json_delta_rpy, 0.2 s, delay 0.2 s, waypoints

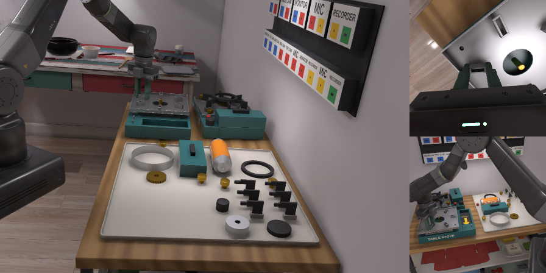R 676 -22 83, 0 0 -100, 1 -100 0, 30. Base. Camera -517 -817 532, 85 37 -39, 43 -90 10

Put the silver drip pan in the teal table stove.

{"arm": {"position": {"x": 0.0, "y": 0.0, "z": -16.0}, "rotation": {"roll": -0.7, "pitch": 0.2, "yaw": 0.2}, "grip": 0.00}, "base": {"forward": -0.3, "left": -0.4, "turn_left": 0.0}}
